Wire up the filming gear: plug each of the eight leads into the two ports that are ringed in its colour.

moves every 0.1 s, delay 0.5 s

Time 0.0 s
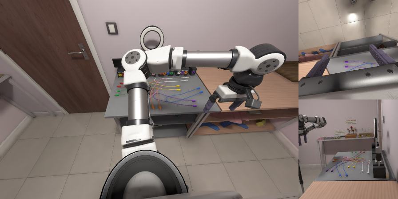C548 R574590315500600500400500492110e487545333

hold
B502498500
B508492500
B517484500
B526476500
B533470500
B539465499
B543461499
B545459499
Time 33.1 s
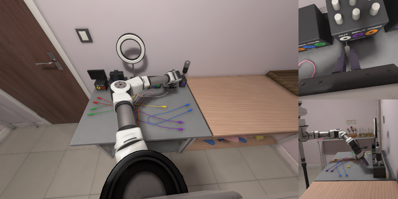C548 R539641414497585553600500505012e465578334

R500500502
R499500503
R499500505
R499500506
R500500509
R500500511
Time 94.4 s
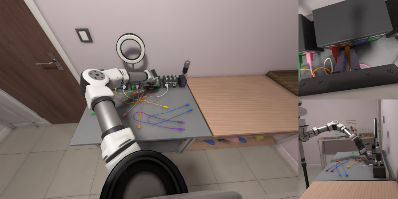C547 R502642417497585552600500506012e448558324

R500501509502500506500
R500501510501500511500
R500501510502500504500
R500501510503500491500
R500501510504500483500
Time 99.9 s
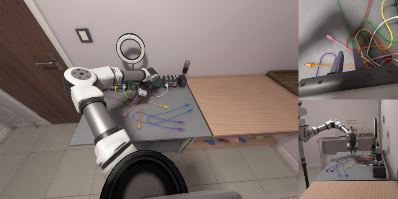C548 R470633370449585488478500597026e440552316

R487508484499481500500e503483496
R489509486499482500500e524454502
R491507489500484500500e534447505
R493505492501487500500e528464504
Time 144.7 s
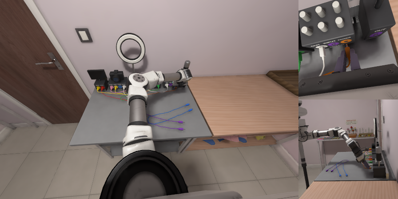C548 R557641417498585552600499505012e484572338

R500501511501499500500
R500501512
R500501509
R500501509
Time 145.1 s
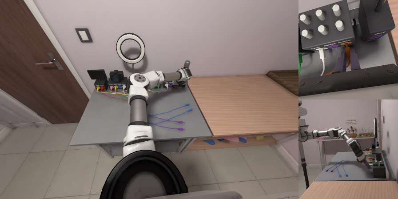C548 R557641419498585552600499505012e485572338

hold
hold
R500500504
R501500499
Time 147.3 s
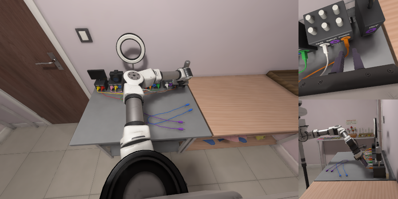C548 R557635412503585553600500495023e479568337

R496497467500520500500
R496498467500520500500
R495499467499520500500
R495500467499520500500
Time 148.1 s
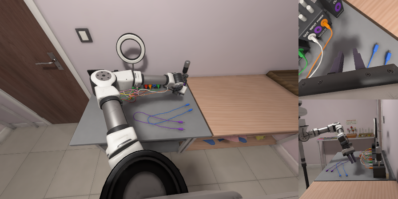C548 R553631385531585543581500442026e454561328

R495503467500520500500
R495504467500520500500
R496505467500520500500
R496507468500520500500
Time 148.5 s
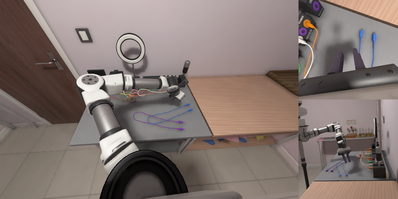C548 R551631371542585533562500421026e444561322

R496508468499520500500
R496509468499520500500
R497509470500519500500
R498510474500517500500
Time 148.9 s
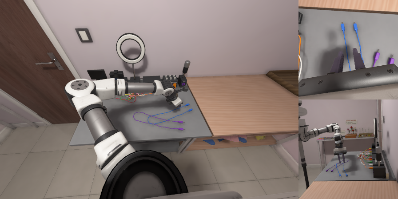C548 R548633356550585518534500406026e435564316

R499510480500514501500
R500509485500510500500
R501508490500507500500
R501508494500504500500
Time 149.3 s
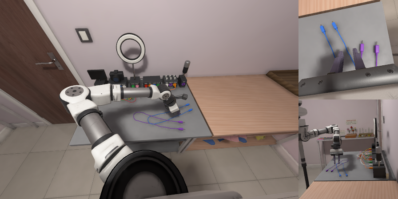C548 R547636345553585505510500400026e432567313

R501506497
R501504499500501500500
hold
hold
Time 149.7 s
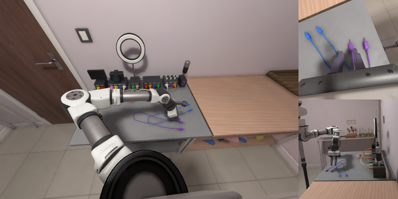C548 R546640337553585496492500400026e430572312

hold
R504505500
R507511499499501501500
R509515499499502501500
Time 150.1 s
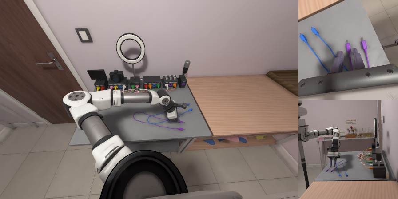C548 R547642336553585494489500401026e431573312

R508516500500502500500
R506514500
R503511499
R501506499
hold
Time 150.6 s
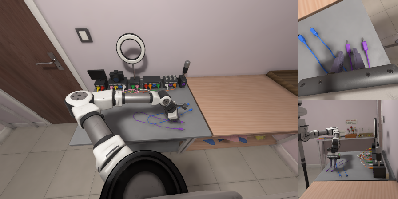C548 R548644335553585493488500401026e432574314

hold
R500500500500500500474
hold
hold
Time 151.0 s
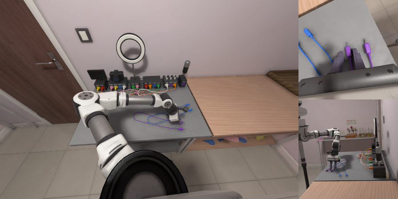C548 R551650335553585492486499401026e435578316

hold
hold
hold
hold
hold
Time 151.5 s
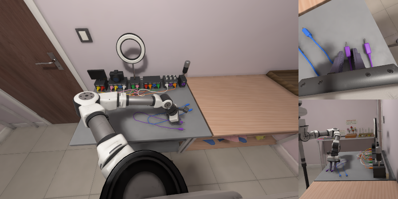C548 R551650335553585492486499401020e435578316

R499490502500499500500
R498479503500496500500
R498471507500490500500
R498469511500484500500
R497469518500481500500
R497470522500480500500
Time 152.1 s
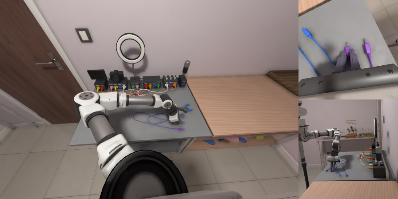C548 R551650335552585492486499401012e435578316

R498474527500480500500
R498478530500480500500
R498483532500480500500
R498486534500480500500
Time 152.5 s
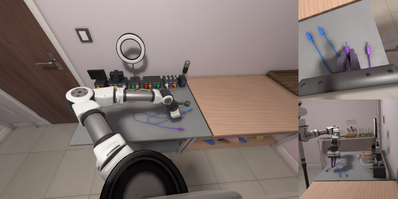C548 R550638339553585501503500400012e433571315

R499489536500480500500
R499492536500480500500
R499495536501480500500
R499497537501480500500
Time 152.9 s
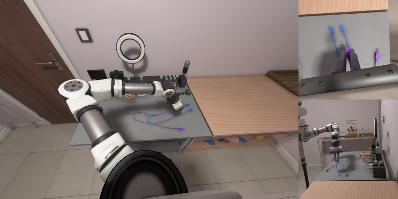C548 R549628350550585516531499405012e434562314

R499499537500480500500
R499501537500479500500
R499503537501479500500
R499504536501480500500e523498514
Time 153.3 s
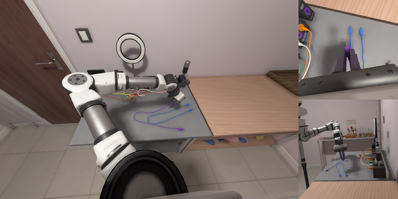C548 R549624366543585530559499419012e440556318

R499507536500480500500
R499508536500480500500
R499511535501480500500
R499513534501480500500
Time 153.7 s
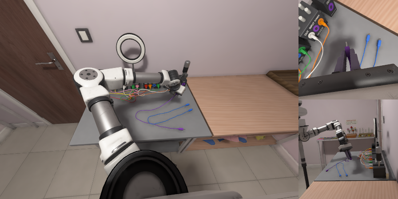C548 R549624380534585540578499437012e446555321

R500516532500480500500
R500517530500480500500
R499518526500482500500
R499517522501485501500
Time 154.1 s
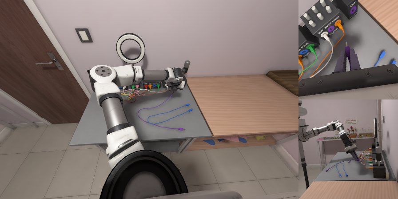C548 R549627395521585548592499461012e455556327

R499516516501488501500
R500513511501492500500
R499511507500495500500
R500509505
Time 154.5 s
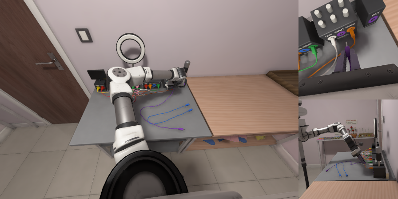C548 R549633408507585552599499489012e467561333

R500505503
R500503501
hold
hold
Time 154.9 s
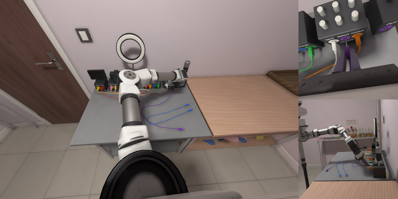C548 R548640414498585553600500504012e475566336

hold
R500500502
R499500504
R499500505
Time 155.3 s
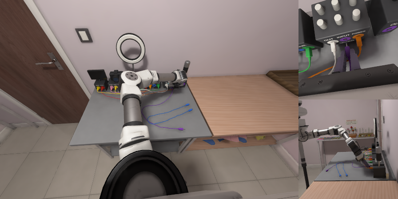C548 R549642415497585553600500505012e476568337

R500500506
R500500509
R499500511
R499500514
R499501515
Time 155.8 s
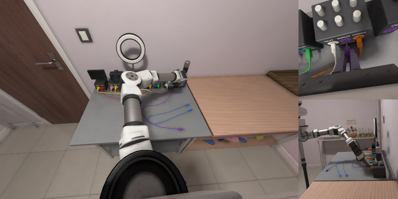C548 R548642416497585553600500505012e477568337

R499501513
hold
hold
R500500504
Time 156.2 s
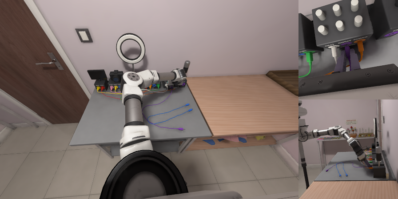C548 R548642419497585552600500505012e478569337

R500500500
R500500499
R500499499
hold
hold
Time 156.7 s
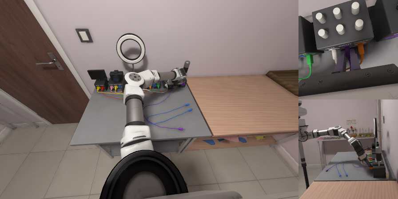C547 R548642421497586551600500505012e480570338

R500499499500500500511
hold
hold
hold
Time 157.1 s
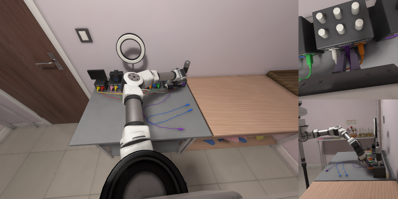C548 R548642420498585553600500505012e478569337

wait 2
R501497496
R502490490500501500500
R503484483500505500500
R504483477500511500503
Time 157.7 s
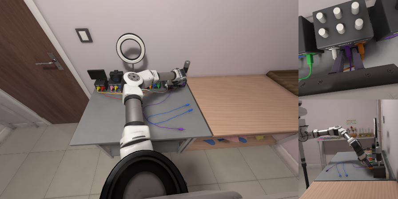C548 R548642420498585553600500505023e478569337

R506485474500516500500
R508488473500518500500e478485491
R509490474500519499500
R509493474499519500500
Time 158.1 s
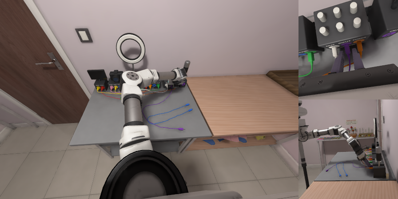C548 R549639417498585553600500504023e477568337

R510495474499519500500
R511497474500519500500
R512499474500519500500
R512500474500519500500
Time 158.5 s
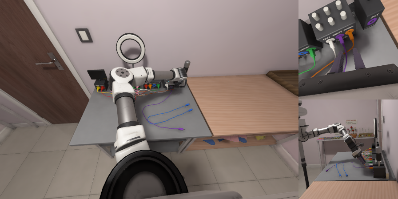C548 R551633407510584553598500482026e469562334

R512502474499519500500
R512503474499519500500
R513505475500519500500
R513506475500519500500
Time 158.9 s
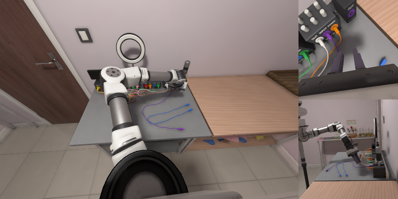C548 R555631396524585548590500456026e462560331

R514508476500519500500
R513510478500519500500
R512512480499517500500
R511512484499515500500
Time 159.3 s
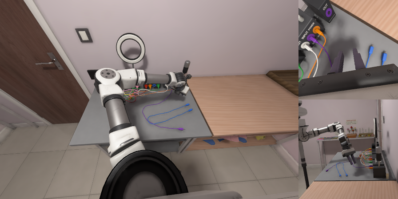C548 R560632385535585539575500434026e458560329

R509511489500512500500
R507510493500509500500
R505508496500506500500
R504507498
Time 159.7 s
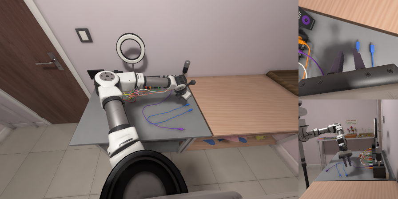C548 R565636375544585529554500416026e456563329

R502506500500502500500
hold
R500501500
hold
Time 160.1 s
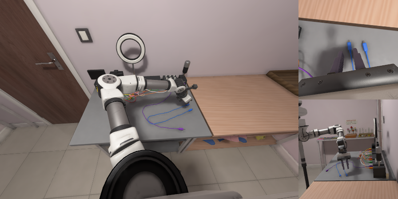C548 R568640371548585521540500409026e457567330

R500500500
hold
hold
R504505502
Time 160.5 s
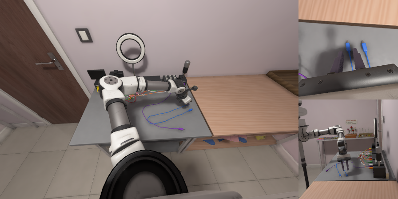C548 R569642371549585520538500407026e457569330

R507511503
R509516504
R508517503
R505514503
R503510502
R502505501
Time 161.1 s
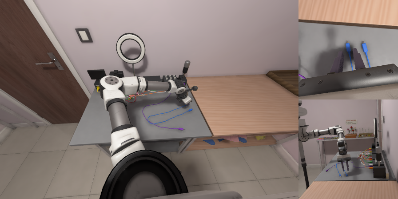C548 R570643371549585520538500408026e458569331

R501502500
hold
R500500500500500500474
hold
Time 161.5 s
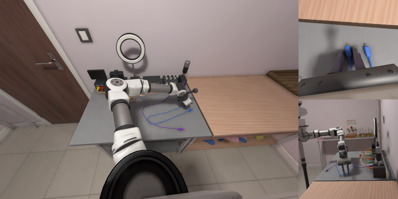C548 R573649373549585520538500408026e461573333

hold
hold
hold
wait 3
R498490500
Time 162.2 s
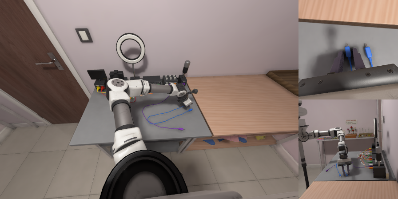C548 R573650373549585520538500408022e462574333

R495478500500498500500
R487464502500494500500
R477457503500490500500
R466456506500488500500e475467483
R459461507499487500500
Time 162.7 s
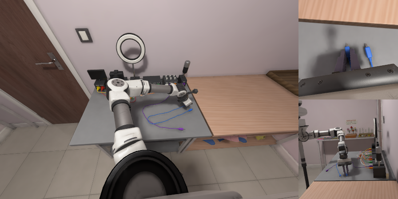C548 R573650373549585520538500408012e462574333

R453467509499487500500
R449473510500487500500
R446479511500487500500
R445483511500487500500
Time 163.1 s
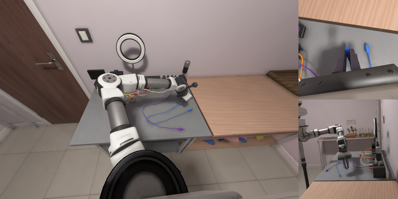C548 R566635374547585525547500412012e457566330

R444487512500487500500
R443490512500487500500
R443493513500486500500
R442495513500486500500
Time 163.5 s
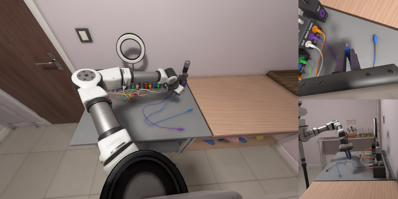C548 R547622378542585533562500422012e444556321

R442497513500487500500
R442499513500487500500
R442501514500487501500
R442503514500487501500
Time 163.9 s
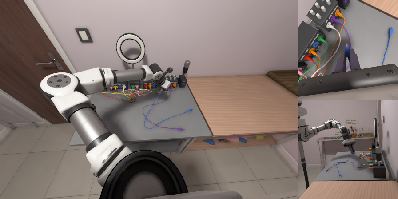C548 R524617383535585540576499435012e432552309

R442506514500487500500
R443508514500486500500
R443510515500487500500
R444511515500487500500
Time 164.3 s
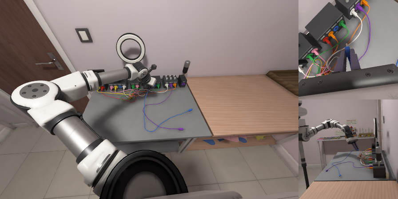C548 R500616389527585546587499450012e423551298

R444515515500487500500e496505495
R446518516500487501500e498507500
R448521517500487501500
R451524517500487500500
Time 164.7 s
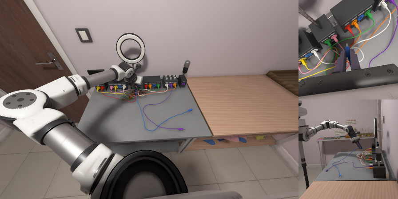C548 R477618395518585550595499468012e419553291

R459527516500488500500
R468527514500490501500
R479524511501492501500
R488520509501494500500
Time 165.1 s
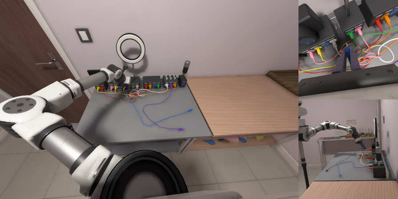C548 R454625402508585552599499485012e416556289

R495515506500497500500
R497511504
R499506502
R500502501
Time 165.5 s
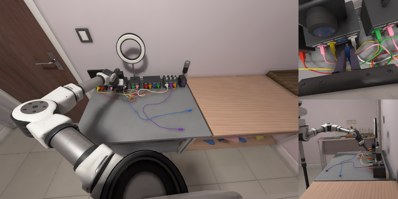C548 R438637409499585553600499502012e417564293

hold
hold
R501500502
R501501504501500500500
